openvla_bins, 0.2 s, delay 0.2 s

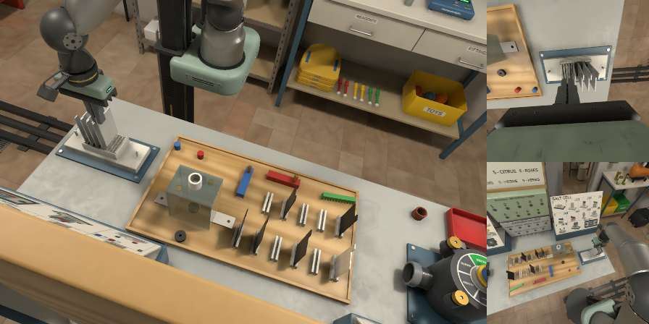R -345 -106 747, -10 58 81, -95 -30 10, 1. Base. Camera 757, 13 -57 -81

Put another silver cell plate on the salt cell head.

128 130 130 128 129 129 0 128 128 128
